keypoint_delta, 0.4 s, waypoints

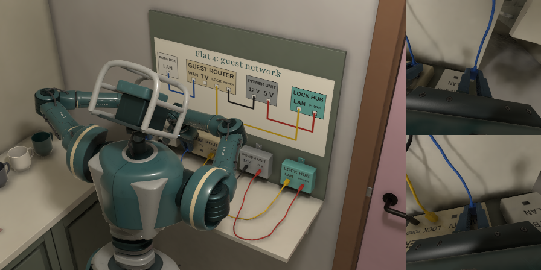R -83 1201 1675, 17 94 28, -86 0 51, 15. L -246 1169 1712, 16 95 27, -85 0 52, 15. Base. Camera 1284, -1 56 83, 100 2 0

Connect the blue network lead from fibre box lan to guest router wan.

R500501499513499492487499508 L500500500513500492487500508 B500500500
